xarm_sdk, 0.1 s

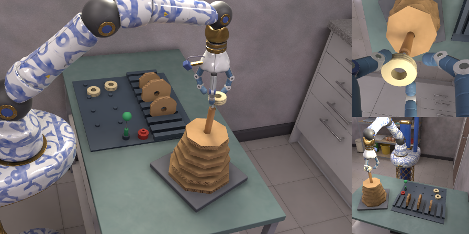R 633 -74 347, 6 -10 -99, 51 86 -6, 53, tips 0 -38 146, 25 14 145, -31 19 147. Base. Camera 43 -947 1091, 37 68 -63, 91 -39 11
arm.set_servo_cartesian([632.6, -73.7, 347.4, -176.5, 6.0, 149.7])
arm.set_gripper_position(316)
arm.move_thumb(0.0, -38.4, 146.3)
arm.move_index(24.5, 13.9, 144.9)
arm.move_middle(-31.4, 19.0, 146.6)
base.move(0.0, 0.0, 0.0)

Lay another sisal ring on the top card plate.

arm.set_servo_cartesian([624.2, -71.2, 331.6, -176.6, 6.0, 149.8])
arm.set_gripper_position(227)
arm.move_thumb(0.0, -31.2, 144.8)
arm.move_index(25.0, 14.4, 145.4)
arm.move_middle(-25.3, 10.7, 144.6)
base.move(0.0, -0.1, 0.0)
